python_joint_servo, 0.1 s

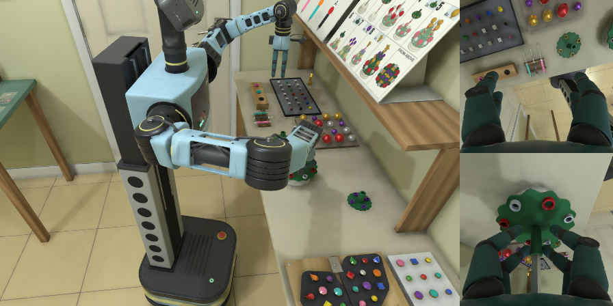R joints 100 21 -115 99 -72 42 67, 438 59 878, -1 47 -88, -100 -1 0, 40, tips 19 -28 131, 19 28 131, -19 15 129, -19 -16 129. L joints 135 96 -108 119 -80 115 -64, 335 418 1056, 0 0 -100, 0 -100 0, 112, tips 19 66 131, 19 -66 131, -19 -66 131, -19 66 131. Torso joints 661. Base. Camera 340 -765 1601, -13 74 -65, 99 17 0
right.servo_j([1.746, 0.368, -2.000, 1.723, -1.254, 0.726, 1.164])
right.gripper.move(0.040)
right.move_thumb(0.019, -0.028, 0.131)
right.move_index(0.019, 0.028, 0.131)
right.move_middle(-0.019, 0.015, 0.129)
right.move_ring(-0.019, -0.016, 0.129)
left.servo_j([2.362, 1.679, -1.886, 2.082, -1.398, 2.014, -1.115])
left.gripper.move(0.112)
left.move_thumb(0.019, 0.066, 0.131)
left.move_index(0.019, -0.066, 0.131)
left.move_middle(-0.019, -0.066, 0.131)
left.move_ring(-0.019, 0.066, 0.131)
torso.move(0.661)
base.move(0.000, 0.000, 0.000)

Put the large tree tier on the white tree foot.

right.servo_j([1.743, 0.366, -2.004, 1.723, -1.260, 0.721, 1.166])
right.move_thumb(0.019, -0.029, 0.131)
right.move_index(0.019, 0.029, 0.131)
right.move_middle(-0.019, 0.002, 0.123)
right.move_ring(-0.019, -0.002, 0.123)
